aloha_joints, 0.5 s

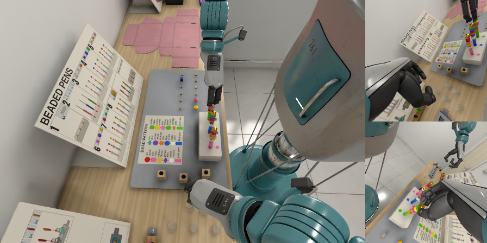R joints 112 25 -128 116 97 -20 -7, 364 -16 176, 0 -1 -100, 4 100 -1, 18, tips 15 30 125, 24 64 126, 6 63 126. L joints 84 88 -90 130 73 -46 16, 393 312 212, 0 -1 -100, -86 51 0, 13, tips 17 -27 106, 17 -66 107, 6 -44 74. Torso joints 359. Base. Camera 438 398 660, 2 -55 -84, -100 -3 -1
[1.459, 1.544, -1.566, 2.269, 1.273, -0.795, 0.285, 0.13, 0.017, -0.027, 0.106, 0.017, -0.066, 0.107, 0.006, -0.044, 0.074, 1.957, 0.442, -2.231, 2.026, 1.689, -0.345, -0.125, 0.19, 0.015, 0.030, 0.125, 0.024, 0.064, 0.126, 0.006, 0.063, 0.126, 0.359, 0.000, 0.000, 0.000]

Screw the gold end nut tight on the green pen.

[1.459, 1.545, -1.566, 2.269, 1.275, -0.795, 0.283, 0.14, 0.017, -0.028, 0.106, 0.017, -0.066, 0.107, 0.006, -0.044, 0.073, 1.607, 0.427, -1.790, 1.704, 2.099, -1.022, -1.183, 0.19, 0.015, 0.030, 0.125, 0.024, 0.064, 0.126, 0.006, 0.064, 0.126, 0.358, 0.000, 0.000, 0.000]
